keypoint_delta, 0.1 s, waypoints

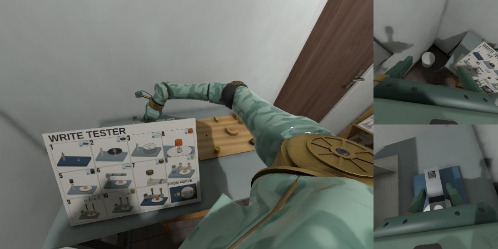R -220 408 475, -59 80 -14, -22 0 98, 51. L -464 93 -158, -39 73 56, 78 -5 62, 110. Base. Head -43 41. Camera 501, 0 65 76, 100 0 0

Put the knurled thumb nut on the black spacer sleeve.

R499489500502502500502502500 L500500500 B500500500 E502500
